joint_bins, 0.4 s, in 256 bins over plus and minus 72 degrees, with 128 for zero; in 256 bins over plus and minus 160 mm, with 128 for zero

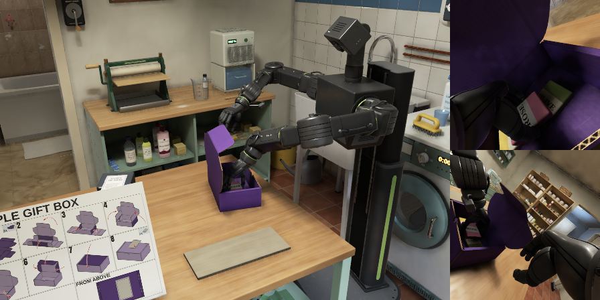R joints 101 79 -104 133 51 -33 45, 484 -194 172, 35 21 -91, 78 48 41, 25, tips 13 20 104, 17 58 105, 3 58 106, -11 58 102, -23 60 92. L joints 98 23 -117 104 50 -62 95, 536 31 31, 0 0 -100, -100 7 0, 47, tips 12 -8 105, 17 -67 105, 3 -67 105, -11 -68 102, -24 -62 92. Torso joints 667. Base. Camera 905 1277 765, -24 -88 -41, -96 27 -3

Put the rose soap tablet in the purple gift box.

128 128 128 128 128 128 128 225 128 110 128 128 146 128 128 145 128 128 146 128 128 143 126 128 128 128 128 128 128 128 162 129 144 130 128 119 129 127 120 129 128 125 128 128 125 128 128 128 128 128
